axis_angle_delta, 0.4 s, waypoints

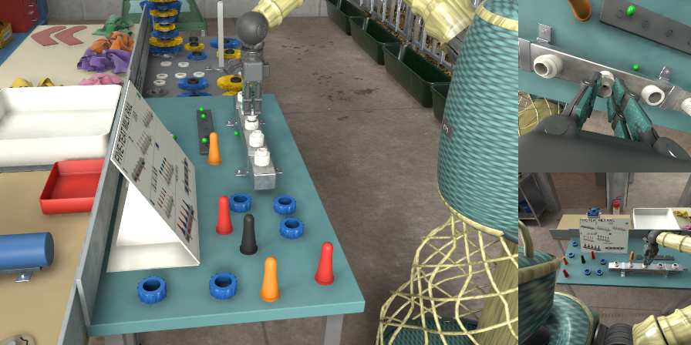R 641 -357 129, -1 0 -100, 13 -99 0, 22. Base. Camera 639 1053 717, -1 -87 -50, -100 1 2

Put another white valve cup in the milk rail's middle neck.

position: -0.1 0.0 -1.6; rotation: -0.02 -0.88 -0.48 0.2; gripper: 1.6
base: 0.0 0.0 0.0
